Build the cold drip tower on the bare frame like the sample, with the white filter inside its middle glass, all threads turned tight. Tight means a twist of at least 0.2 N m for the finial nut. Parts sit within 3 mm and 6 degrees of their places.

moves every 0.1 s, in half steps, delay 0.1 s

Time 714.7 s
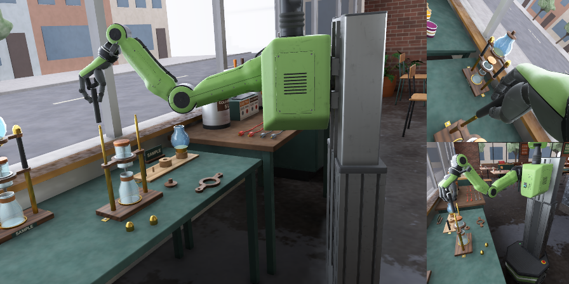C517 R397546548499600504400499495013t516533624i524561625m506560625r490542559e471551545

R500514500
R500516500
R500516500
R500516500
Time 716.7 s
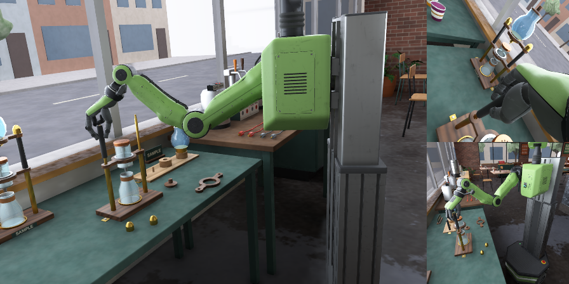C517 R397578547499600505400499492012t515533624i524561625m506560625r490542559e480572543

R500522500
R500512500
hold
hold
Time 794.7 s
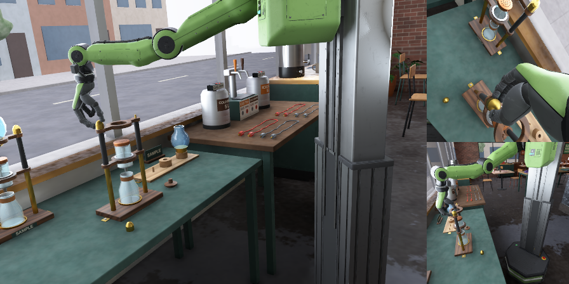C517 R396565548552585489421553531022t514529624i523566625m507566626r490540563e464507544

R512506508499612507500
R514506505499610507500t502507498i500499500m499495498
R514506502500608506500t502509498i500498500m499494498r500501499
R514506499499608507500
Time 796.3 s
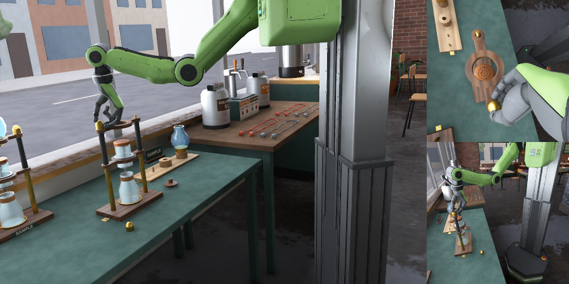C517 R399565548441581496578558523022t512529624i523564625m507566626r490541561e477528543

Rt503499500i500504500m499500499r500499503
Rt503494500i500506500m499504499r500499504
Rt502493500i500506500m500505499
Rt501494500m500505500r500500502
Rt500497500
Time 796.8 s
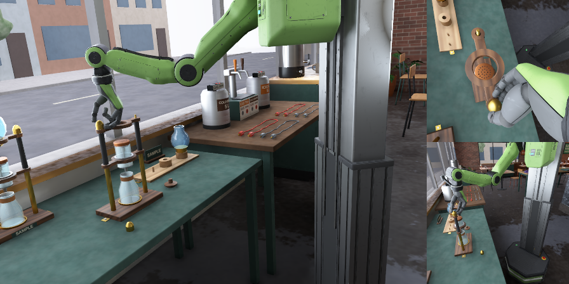C517 R398566548441581496578558523030t515524624i523569625m506569625r490540565e477528542

Ri501503501m500503501
Ri501503501
R499500501501486499500
R497496503501468496500t500501500i501504501
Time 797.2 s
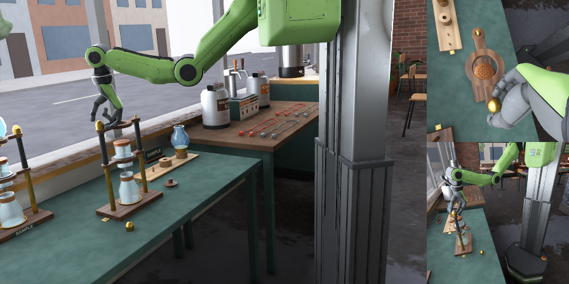C517 R399565548442581495578558524035t515521624i524570625m507573626r490540566e477528543

R495496506503446494500m500499500
R493498507502424491500i500503500
R493500507502414489500
R492500506502412489500i500501500
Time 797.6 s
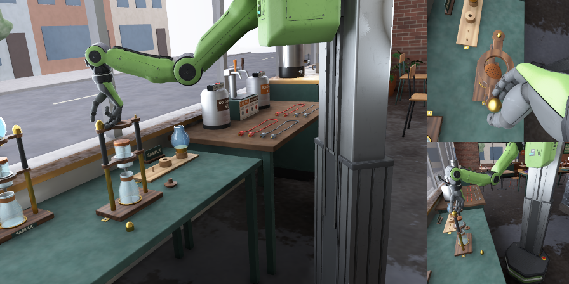C517 R398565548454584472562553558036t515522624i524573626m506572626r490540566e476526545

R490500505503410494500
R490500502506408500500i500499500
R494502500509406508500
R496502499515402519500
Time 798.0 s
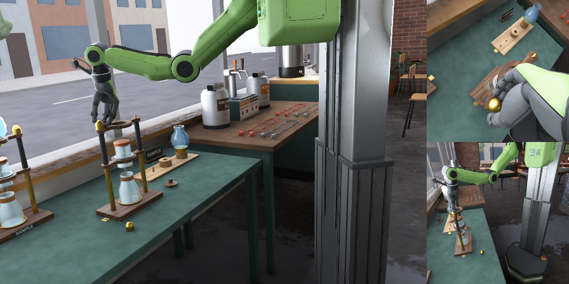C517 R397565549484587453512549586036t515522624i524573626m506572626r490540566e476526548

R497500494521402524500i500499500
R498502493527402524500
R498504490532404518500
R498504490536406511500
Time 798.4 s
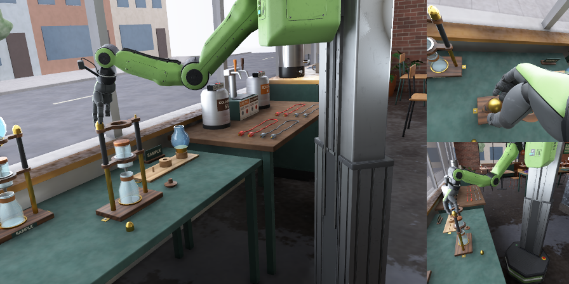C517 R397566548501593465442530576035t515522624i524572626m506572626r490540566e484534549

R497502489537412501500
R497500489535416491500
R497500489536416487500
R498502490536414487500
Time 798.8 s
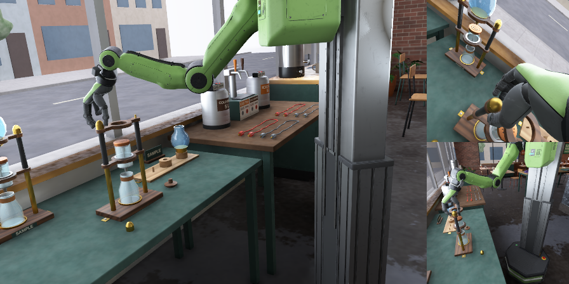C517 R397566548517599497406517529035t515522624i524572626m506572626r490540566e483533547

R501502490538414488500
R504500490536414490500
R504502493532426491500
R503504494524444495500
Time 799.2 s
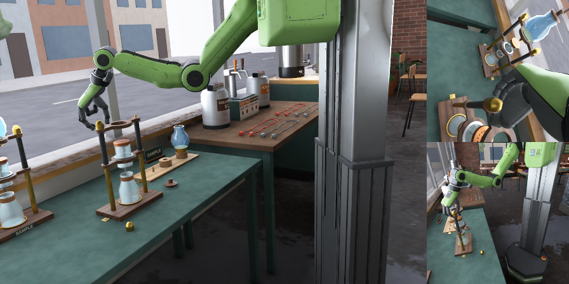C517 R397566547516594531405524478035t515522624i524572626m506572626r490540566e482533544

R501504496514466496500
Rt500501500i500498500m500498500
Rt500505500i500494500m500494500
hold
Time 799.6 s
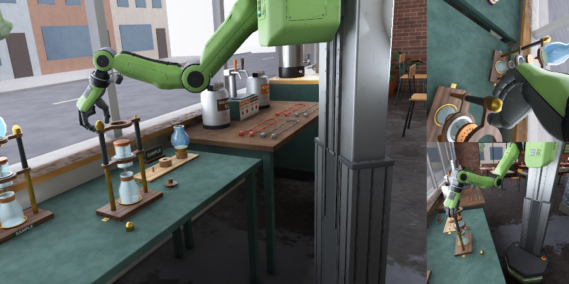C517 R397567547508589545416530456033t515523624i524571626m506571626r490540566e482533543

Rt500504500i500494500m500494500
Rt500504500i499500500m500494500
Rt500504500m500497499
Rt500507498i499494498m500496498
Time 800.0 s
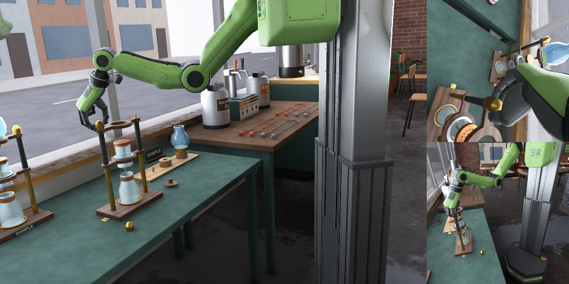C517 R397567547508589545415530456024t515527625i524567626m507565626r490540566e482533543

R501500501t502520493i499486496m499490495r500500497
Rt502523492i499485496m499487495
R501500501497508500500t502523492i498486496m499487495r500500497
R500500503492520500500t502524492i498485496r500500497
R499500504485536502500t503527490i498484495m500486494
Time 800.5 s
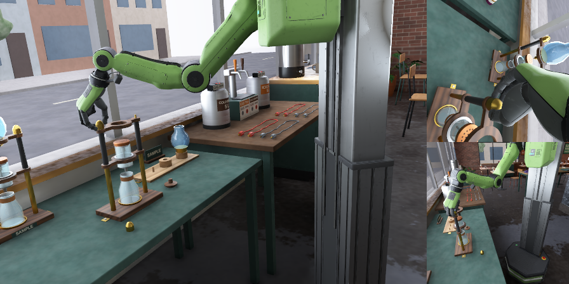C517 R397567547510590543413529459020t515529624i524565625m506563625r490540563e482533543

R500500506479550505500t504531487i497483494m500485493r500500497
R500502508476556508500t506533486m500484492r500500497
R500502508475558507500m499483492
R500502508475558507500r500501498
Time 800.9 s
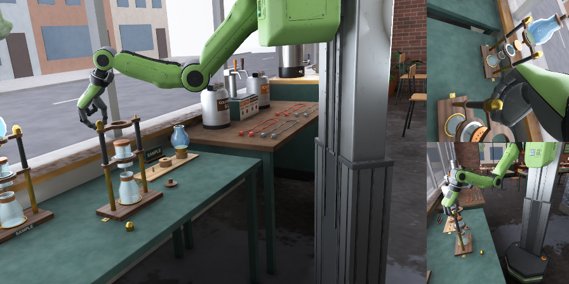C517 R397567547517595525403521485019t512530624i524563625m506564625r490540559e482533545

R500504508475558507500r500501498
R500504508475558507500
R503506508475558507500t510531487m499481491r500501499
R503506508479548508500
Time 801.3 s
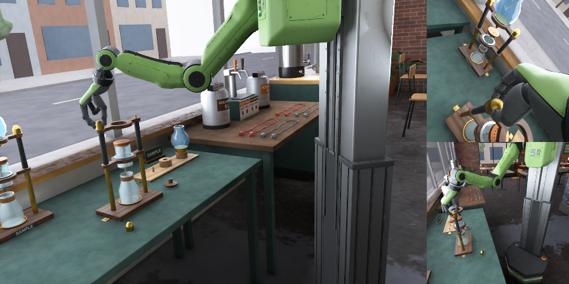C517 R397566547516599496406517529018t511530623i524562625m506565625r490541557e484534547

R503506506485536505500
R502506504490522502500t511531487r500501499
hold
hold
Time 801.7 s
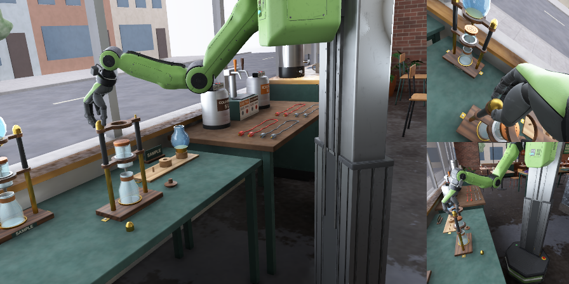C517 R397566547510598484414517548018t511531623i524562625m504564625r490542556e485535548

R501506501500502500500t510528489i498486495m501483493
Rt505513496i499494498m501492497
Rt500499500i500501500m500501500
Rt500498500i499502500m499502500
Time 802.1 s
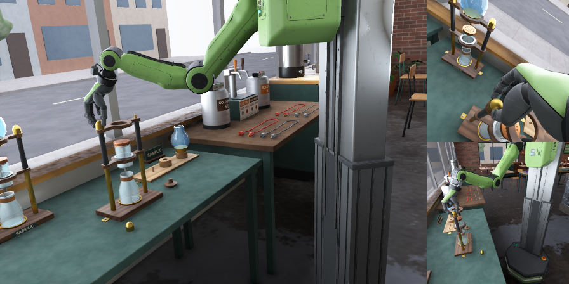C517 R397566547510598483414517549018t511530623i525562625m504564625r490543556e485535548

R501506501t500497500i499503500m499503500
Rt500497500i499503500m500504500
Rt502493500i500507500m501506500r500499504
Rt503495501m502505500r500497506
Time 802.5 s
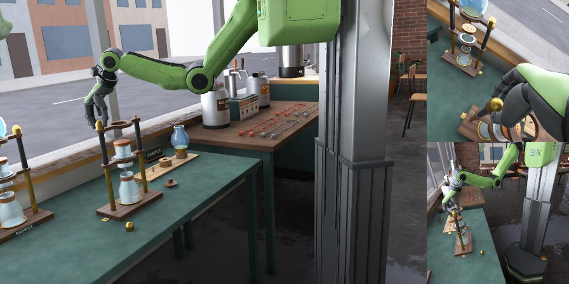C517 R397567548510598483414517549026t511526623i524567625m504568625r490543556e485535548

Ri500504500r500497507
Rt502499501r500499506
Rm501500500r500500504
R499498499504492498500t501500500
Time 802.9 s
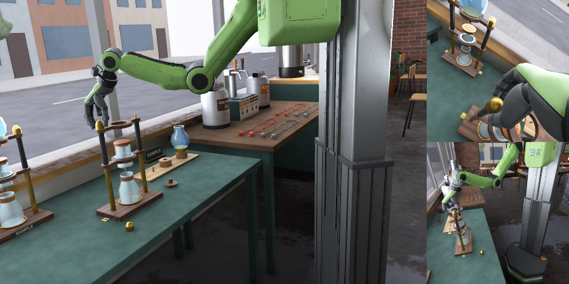C517 R397567548510598483414517549036t514522624i524572625m505572625r490540564e485535548

R500494497508482497500t501500500r500500501
R498494496512470495500r500500501
R497498494519458493500
R498500493521452492500
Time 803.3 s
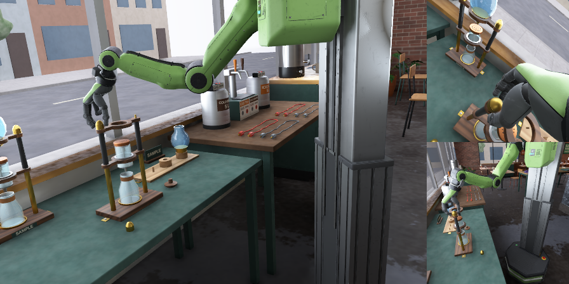C517 R397566548515599493408517535035t515522624i524572625m506572625r490540566e483534547

R500500494521450492500
R500500494522450493500
R501500493521450495500
R503502494518456495500
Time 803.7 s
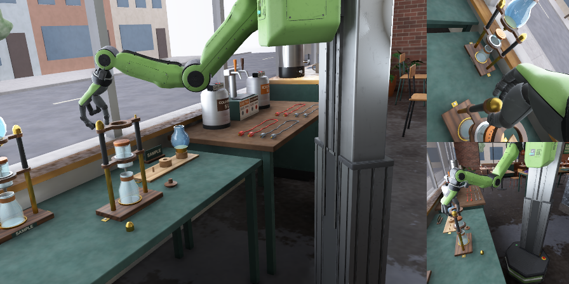C517 R397566547519597513402519505035t515522624i524572625m506572625r490540566e482533546

R501504496514468496500
R500504497508482497500
Rt500502500i500498500m500499500
R500500500500498500500t500505500i500495500m500495500
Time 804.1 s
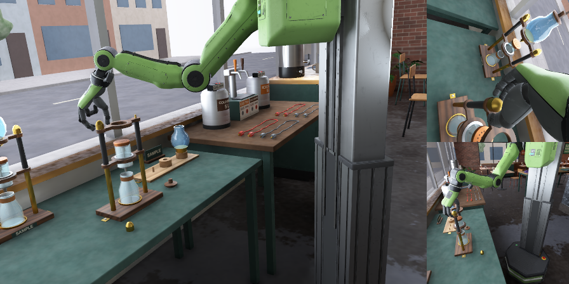C517 R397567547517595528404523482035t515522624i524572625m506572625r490540566e482533544

Rt500505500
Rt500505500i500495500m500495500
Rt500504500i500495500m500495500
Rt500504500i500499500m500495500
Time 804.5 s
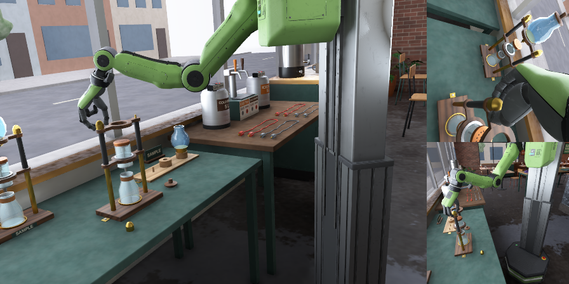C517 R397567547517594528404523482025t515527624i524567626m506567625r490540566e482533544

Rt500502500i500498500m500499500
Rt501515495i499492497m500494497r500500498
Rt503526491i498486496m500489495r500500497
hold
Ri498487496m499488495r500500497
R500500500497508500500r500500497
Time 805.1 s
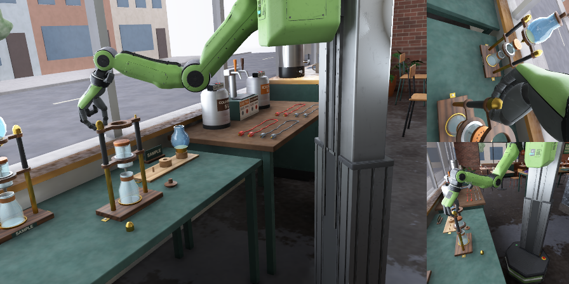C517 R397567547517595528404523482020t515530624i524565625m506565625r490540563e482533544

R499500501493518502500
R499500504486532504500r500500497
R500500506482544505500t504527490i498487496m500488495
R500500508479550505500t506531487i497486495m500486494r500501497
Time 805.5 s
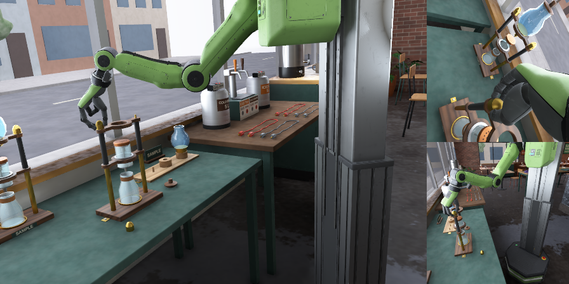C517 R397567547519597517402520498020t512529624i524563625m505565625r490540559e482533545

R500500508478550507500t508534485i497485495m500483493
R502500507479550508500
R502500507479550508500t511533485m499482492r500501499
R502500507482544505500
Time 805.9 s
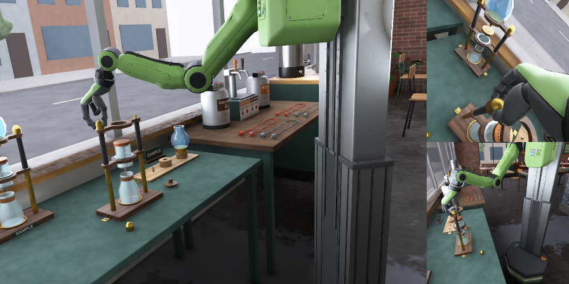C517 R397567547515599495406516531018t508531623i524562625m507566625r490541557e484534547

R502500507486532504500t515533486r500501499
R502500504492520500500
Rt517532486r500501499
hold
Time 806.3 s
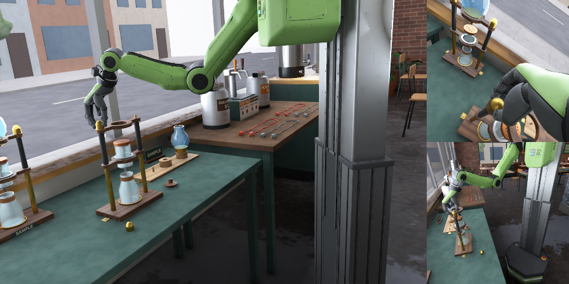C517 R397567547510598483414517548017t507532623i525561625m506566625r490542556e485535548

hold
Rt518533485i496485494m499481491
hold
R502500504t519533485
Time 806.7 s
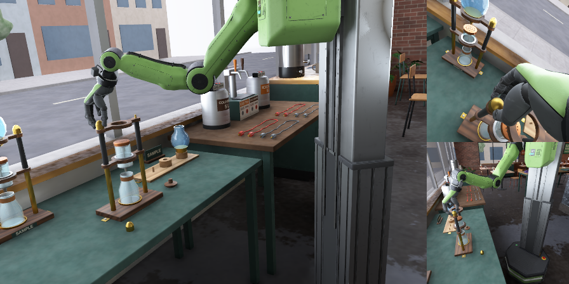C517 R397567547510598484414517548017t508531623i524562625m505565625r490543555e485535548

R502500504500502500500
hold
hold
Rt513523492i497489496m501489495
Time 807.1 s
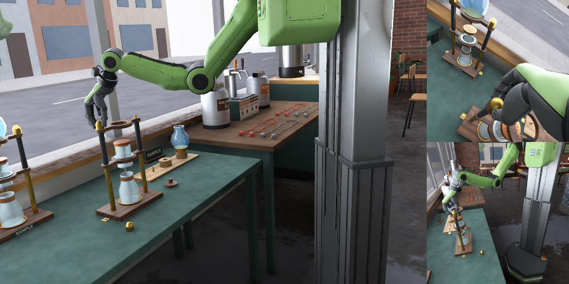C517 R397567548509598484414516548018t510531623i524563625m504565625r490543555e486535548

Rt503505499i499497499m500497499
Rt500499500i500501500m500501500
Rt500498500i500502500m500503500
Rt500497500i500503500m500504500
R501500501t501494500i500505500m500505500r500500501
Rt503492500i499507500m501505500r500499505
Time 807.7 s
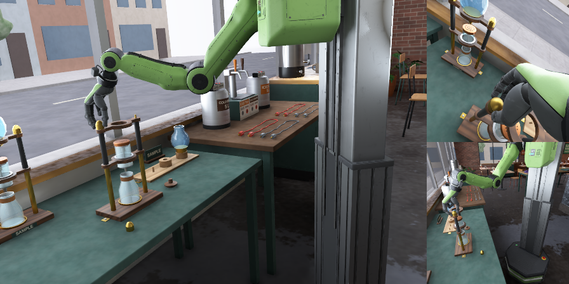C517 R397567548510598483414517548024t510528624i525566625m504568625r490543555e485535549

Rt504495500m501502500
Ri499502500m502501500r500499505
Rt503500501r500499505
R500498500501496499500r500499505
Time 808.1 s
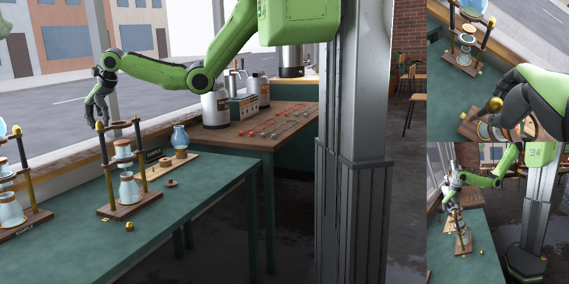C517 R397567548510598483414517549035t513522624i524572625m506572625r490542561e485535549

R499496499506488497500r500499504
R498494496510476495500
R498496496515464495500
R498498496519454493500
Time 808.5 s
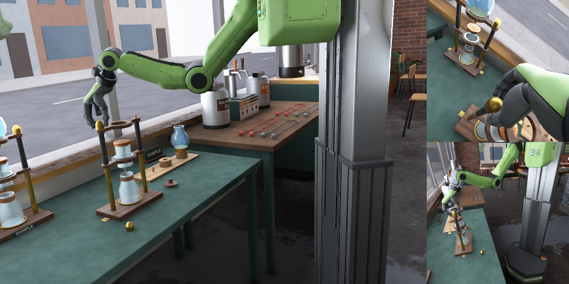C517 R397567548514599490409517538035t515522625i523572625m506572625r490540566e484534548

R500500494521450492500
R501500493521450492500
R501500493522448493500
R500500494521452495500
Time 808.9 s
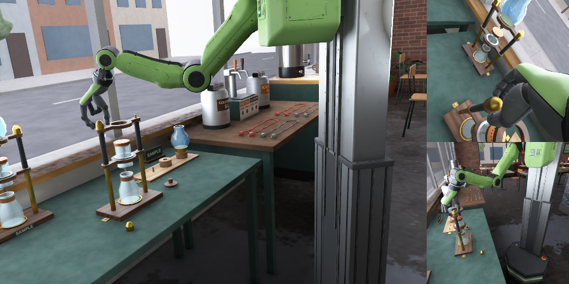C517 R398567548520597513402519505035t515522625i523572625m506572625r490540566e482533546

R500504494515462495500
R500504497511474497500
hold
Rt500506500i500495500m500496501
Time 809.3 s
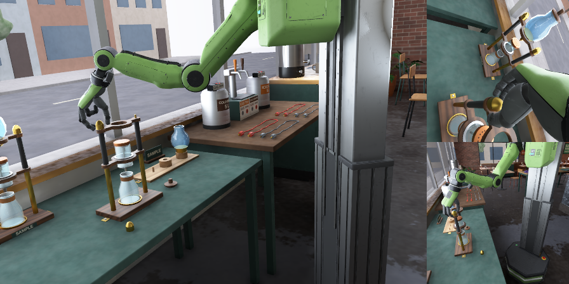C517 R397567547517595527404523483035t515522625i523572625m506572625r490540566e482533545

R501500499500500500500
Rt500506500i500495500m500495500
Rt500506500i501500500m500494500
Rt500505500i500501500m500494500
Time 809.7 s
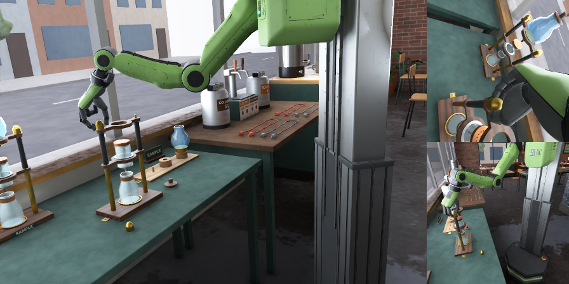C517 R397567547517594528404523482026t515527625i524568626m506568626r490540566e482533545

Rt500502499i500498499m500499499
Rt501514495i499491498m500494496r500500498
R500502500t502521492i499488497m499490495r500500497
R500500500499504501500t502523492i498488497m499488496
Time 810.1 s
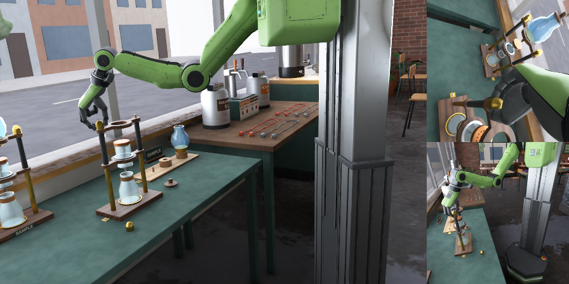C517 R397567547517594528404523482021t515530624i524567625m506566625r490540565e482533544

R500500500496512502500t502524491i498488497m499489496r500500497
R500500503490524502500m500488496r500500497
R499500504483538504500t504525491m500488495
R499500507481548507500t505527489i498487496m500487494r500500497
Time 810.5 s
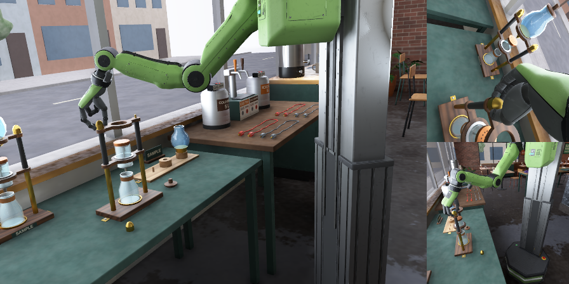C517 R397567547519597517402519498020t512530624i524565625m506565625r490540561e482533545

R500500508479550505500t507531487i498487496m500485494
R500500508479550505500t509533485i497486495m499483493r500501497
R502500510478552507500t511533486
R503500508479548508500t513533485r500501498
